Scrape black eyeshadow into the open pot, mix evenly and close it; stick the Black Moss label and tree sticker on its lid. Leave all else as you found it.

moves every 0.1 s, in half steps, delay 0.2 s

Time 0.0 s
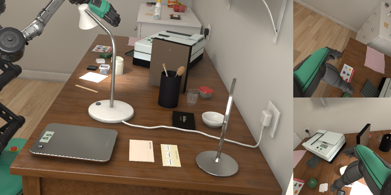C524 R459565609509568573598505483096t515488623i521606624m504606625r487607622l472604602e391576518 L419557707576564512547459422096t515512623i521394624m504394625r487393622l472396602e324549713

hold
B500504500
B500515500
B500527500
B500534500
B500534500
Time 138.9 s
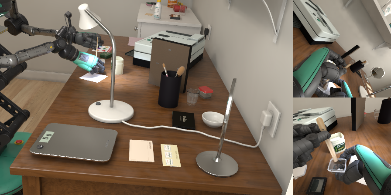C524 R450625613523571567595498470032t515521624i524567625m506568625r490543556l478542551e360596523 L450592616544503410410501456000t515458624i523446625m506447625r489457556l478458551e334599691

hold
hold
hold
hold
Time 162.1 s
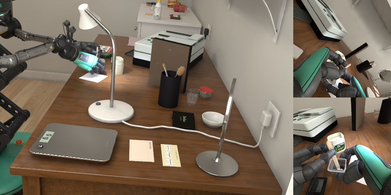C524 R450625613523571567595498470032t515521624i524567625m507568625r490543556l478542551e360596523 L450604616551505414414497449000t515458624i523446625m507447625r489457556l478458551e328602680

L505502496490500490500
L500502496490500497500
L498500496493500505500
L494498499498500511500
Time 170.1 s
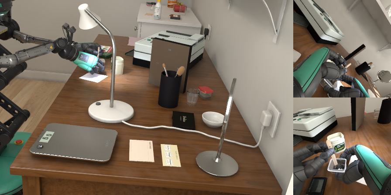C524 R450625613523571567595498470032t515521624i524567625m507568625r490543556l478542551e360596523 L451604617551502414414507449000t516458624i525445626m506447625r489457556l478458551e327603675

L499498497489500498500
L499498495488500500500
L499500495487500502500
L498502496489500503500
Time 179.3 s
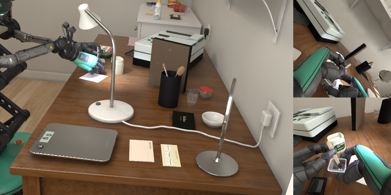C524 R450625613523571567595498470032t515521624i524567625m507568625r490543556l478542551e360596523 L451604616551503414414502449000t515458624i524446625m507446625r489457556l478458551e327603677

L495498497498502511500
L495498501504502509500
L497496505509500505500
L499498506512500500500e512492528
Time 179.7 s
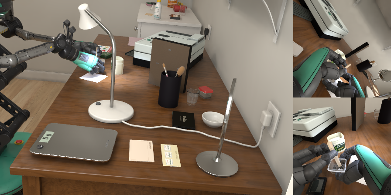C524 R450625613523571567595498470032t515521624i524567625m507568625r490543556l478542551e360596523 L450604615551505414414493449000t515458624i524446625m507446625r489457556l478458551e329602682

L501498505513500498500
L501498505512502500500t501483493m499509495
L500496504512502500500
L501498505512500500500
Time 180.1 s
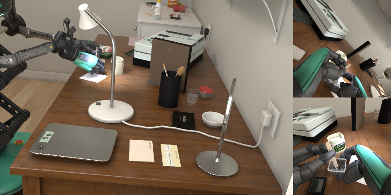C524 R450625613523571567595498470032t515521624i524567625m507568625r490543556l478542551e360596523 L449604617551513415414496449000t515458624i524446625m507446625r489457556l478458551e331600688

L500498504510500499500
L501498503508502498500
L502500501506502494500
L503500502502500492500
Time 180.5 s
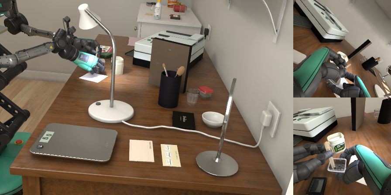C524 R450625613523571567595498470032t515521624i524567625m507568625r490543556l478542551e360596523 L449604618550519416414500449000t515458624i524446625m507446625r489457556l478458551e333598692

L504500500501500491500
L504500500499500490500
L505502499498500487500
L505502499498500487500
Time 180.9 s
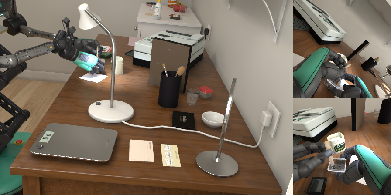C524 R450625613523571567595498470032t515521624i524567625m507568625r490543556l478542551e360596523 L450604618551518416414506450000t515458624i524446625m507446625r489457556l478458551e332599690

L501502498496500495500
L497500498493500505500
L495498497493500512500
L494498499496500514500
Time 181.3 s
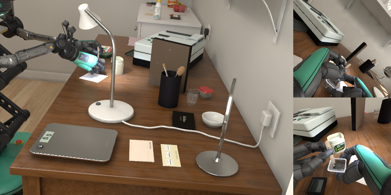C524 R450625613523571567595498470032t515521624i524567625m507568625r490543556l478542551e360596523 L451604617551513415414510450000t515458624i524446625m507446625r489457556l478458551e329601683

L495498497494500510500
L498500496490498506500
L499500495487498502500
L499502495487500502500
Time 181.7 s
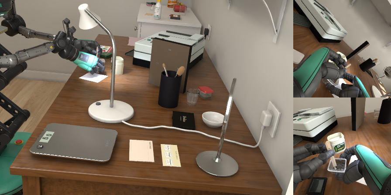C524 R450625613523571567595498470032t515521624i524567625m507568625r490543556l478542551e360596523 L450604617551513415414500449000t515458624i524446625m507446625r489457556l478458551e331600688

L499504495486500504500
L499502495486500504500
L500500496492500498500
L504498498501500491500
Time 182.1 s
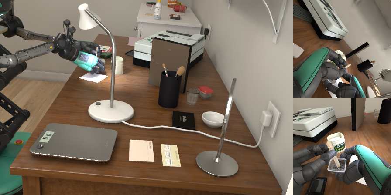C524 R450625613523571567595498470032t515521624i524567625m507568625r490543556l478542551e360596523 L450604616551505414414493449000t515458624i524446625m507446625r489457556l478458551e329601684

L504498500503500490500
L503498502502500489500
L502500501
hold
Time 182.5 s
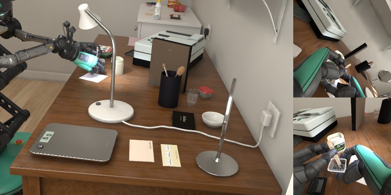C524 R450625613523571567595498470032t515521624i524567625m507568625r490543556l478542551e360596523 L450604615551502414414497449000t515458624i524446625m507446625r489457556l478458551e328602680

hold
hold
hold
hold
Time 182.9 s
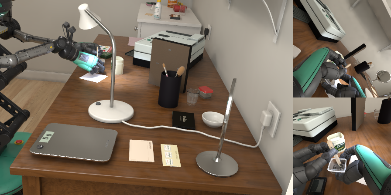C524 R450625613523571567595498470032t515521624i524567625m507568625r490543556l478542551e360596523 L451604615551501414414499449000t515458624i524446625m507446625r489457556l478458551e327603677

hold
hold
hold
hold
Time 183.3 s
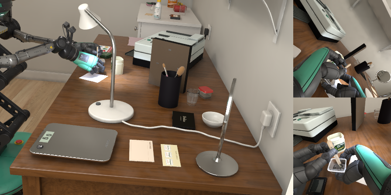C524 R450625613523571567595498470032t515521624i524567625m507568625r490543556l478542551e360596523 L451604615551501414414499449000t515458624i524446625m507446625r489457556l478458551e327603677

hold
hold
Lt502483493m499509495
hold
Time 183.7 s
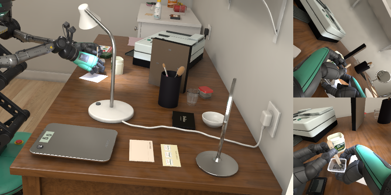C524 R450625613523571567595498470032t515521624i524567625m507568625r490543556l478542551e360596523 L451604615551501414414499449000t515458624i524446625m507446625r489457556l478458551e327603677

hold
hold
hold
hold
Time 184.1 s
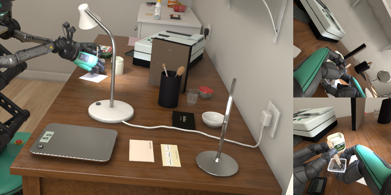C524 R450625613523571567595498470032t515521624i524567625m507568625r490543556l478542551e360596523 L451604615551501414414499449000t515458624i524446625m506447625r489457556l478458551e327603677

hold
hold
L502502497498500496500
L503504495495498493500
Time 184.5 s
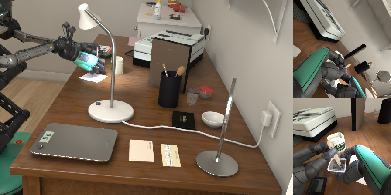C524 R450625613523571567595498470032t515521624i524567625m507568625r490543556l478542551e360596523 L451604615551501414414499449000t515458624i524446625m506447625r489457556l478458551e327603677

L504504498498498492500
L502502501504500493500
L502498504506500494500
L502498504507500495500
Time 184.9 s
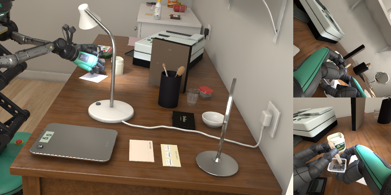C524 R450625613523571567595498470032t515521624i524567625m507568625r490543556l478542551e360596523 L451604615551497414414503449000t515458624i524446625m506447625r489457556l478458551e326604672

L501500503508500498500
L500498504510500499500
L501498505511500497500
L501498505511500497500
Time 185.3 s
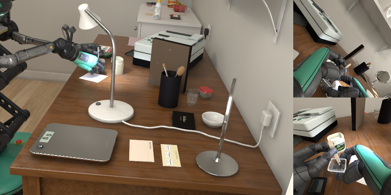C524 R450625613523571567595498470032t515521624i524567625m507568625r490543556l478542551e360596523 L452604616551501414414508449000t515458624i524446625m506447625r489457556l478458551e326604672

L501498505510498499500
L500498504510498499500
L498500503510500499500
L500500504511500502500
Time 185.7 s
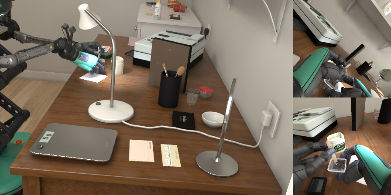C524 R450625613523571567595498470032t515521624i524567625m507568625r490543556l478542551e360596523 L452604617552507415415514449000t515458624i524446625m506447625r489457556l478458551e327603675

L500498504507500504500
L498498503505500507500
L497498501504500509500
L495498501504500509500e515490538
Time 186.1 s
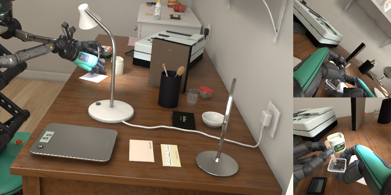C524 R450626613523571567595498470032t515521624i524567625m507568625r490543556l478542551e360596523 L452604618552513416415516450000t516458624i524446625m506447625r489457556l478458551e328602679

L495498501503498511500
L495496501502498513500
L494496499501500514500e523482543
L494498499502500513500
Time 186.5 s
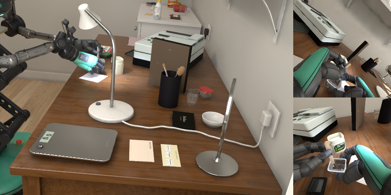C524 R450625613523571567595498470032t515521624i524567625m507568625r490543556l478542551e360596523 L451604618552518416414511449000t516458624i524446625m506446625r489457556l478458551e331600687

L496500500497500510500
L498500496493500505500
L502500497493500496500
L504500500496500491500
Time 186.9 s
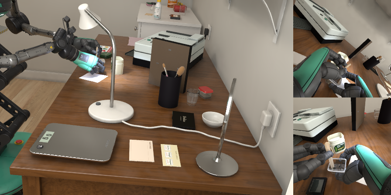C524 R450625613523571567595498470032t515521624i524567625m507568625r490543556l478542551e360596523 L449604618550522416414502449000t516458624i524446625m506446625r489457556l478458551e334598693

L504500500498500487500
L504502500498500487500
L505502499498500487500
L505502499497500489500
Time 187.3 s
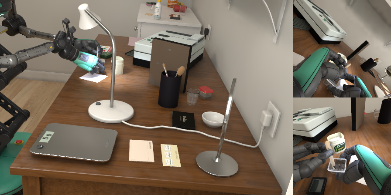C524 R450625613523571567595498470032t515521624i524567625m507568625r490543556l478542551e360596523 L450604618551517416414506449000t516458624i524446625m506446625r489457556l478458551e332600688

L502502497493502492500
L500502496490500497500
L499500495490500501500
L498498496493500508500
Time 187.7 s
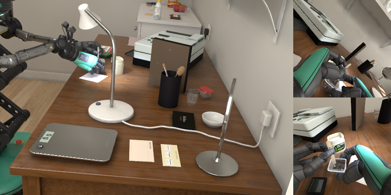C524 R450625613523571567595498470032t515521624i524567625m507568625r490543556l478542551e360596523 L451604617551510415414511450000t516458624i524446625m506447625r489457556l478458551e328602680

L497498498494500510500
L496498500495500509500
L495498497495500509500
L495498497496500511500t500483493m499508496
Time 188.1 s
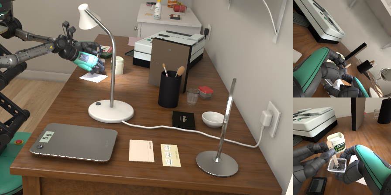C524 R450625613523571567595498470032t515521624i524567625m507568625r490543556l478542551e360596523 L451604616551507414414503449000t516458624i524446625m506447625r489457556l478458551e329602681

L497498498497500510500
L497500498496500507500e508494518
L497500498496500507500
L497500498496500507500
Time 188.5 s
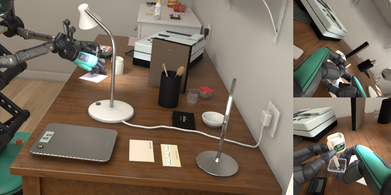C524 R450625613523571567595498470032t515521624i524567625m507568625r490543556l478542551e360596523 L450604616551508414414496449000t515458624i524446625m506446625r489457556l478458551e330601685

L498500496493500505500
L499500497492500502500
L502500497493500496500
L504502498496500491500
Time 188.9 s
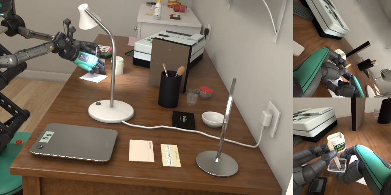C524 R450625613523571567595498470032t515521624i524567625m507568625r490543556l478542551e360596523 L449604615550507414414490449000t515458624i524446625m506446625r489457556l478458551e331600687

L502500501503500495500
L498498503508500502500
L497496505509500505500
L497496505510500506500
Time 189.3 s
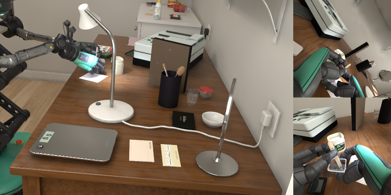C524 R450625613523571567595498470032t515521624i524567625m507568625r490543556l478542551e360596523 L450604615550504414414493449000t515458624i524446625m506446625r489457556l478458551e329601683

L498498503511500504500
L500498504512502500500
L500498507514502499500
L500498507513500498500
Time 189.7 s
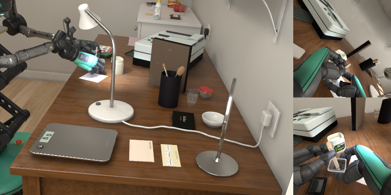C524 R450625613523571567595498470032t515521624i524567625m507568625r490543556l478542551e360596523 L449604616550512414415493449000t515458624i524446625m506446625r489457556l478458551e332599689

L502498504507500495500
L504500500502500492500
L504500500501500491500
L503500499501500491500
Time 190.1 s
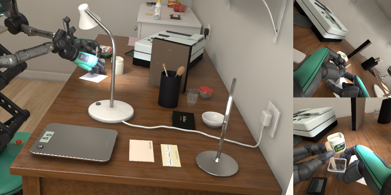C524 R450625613523571567595498470032t515521624i524567625m507568625r490543556l478542551e360596523 L450604617550518415414500449000t515458624i524446625m506446625r489457556l478458551e333598692

L503500499497500494500
L502500497493500496500
L500500496493500496500
L501500498493500496500
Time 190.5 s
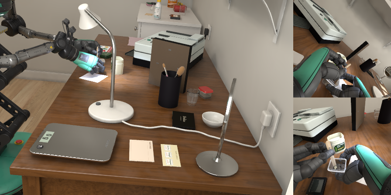C524 R450625613523571567595498470032t515521624i524567625m507568625r490543556l478542551e360596523 L450604617551513415414504449000t515458624i524446625m506446625r489457556l478458551e331600687

hold
hold
hold
hold
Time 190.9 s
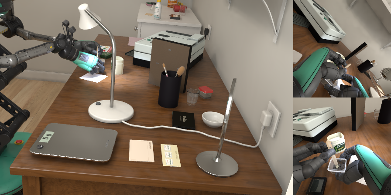C524 R450625613523571567595498470032t515521624i524567625m507568625r490543556l478542551e360596523 L451604616551509415414504449000t515458624i524446625m506446625r489457556l478458551e329601683

hold
hold
hold
hold
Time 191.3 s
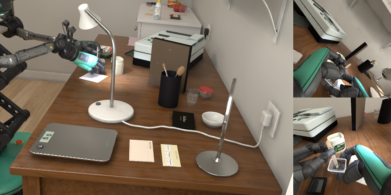C524 R450625613523571567595498470032t515521624i524567625m507568625r490543556l478542551e360596523 L451604616551509415414504449000t515458624i524446625m506446625r489457556l478458551e329601683

hold
hold
hold
hold
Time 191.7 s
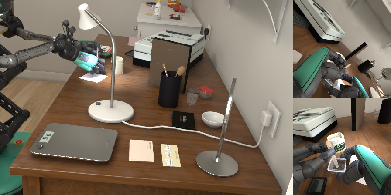C524 R450625613523571567595498470032t515521624i524567625m507568625r490543556l478542551e360596523 L451604616551509415414504449000t515458624i524446625m506446625r489457556l478458551e329601683

hold
hold
hold
hold
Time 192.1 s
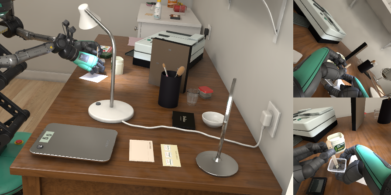C524 R450625613523571567595498470032t515521624i524567625m507568625r490543556l478542551e360596523 L451604616551509415414504449000t515458624i524446625m506446625r489457556l478458551e329601683

hold
hold
hold
hold
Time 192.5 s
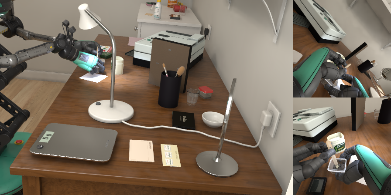C524 R450625613523571567595498470032t515521624i524567625m507568625r490543556l478542551e360596523 L451604616551509415414504449000t515458624i524446625m506446625r489457556l478458551e329601683

hold
hold
hold
hold
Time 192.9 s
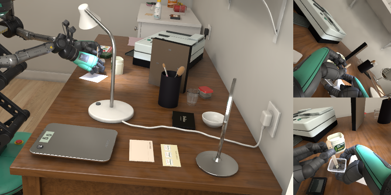C524 R450625613523571567595498470032t515521624i524567625m507568625r490543556l478542551e360596523 L451604616551509415414504449000t515458624i524446625m506446625r489457556l478458551e329601683

hold
hold
hold
hold
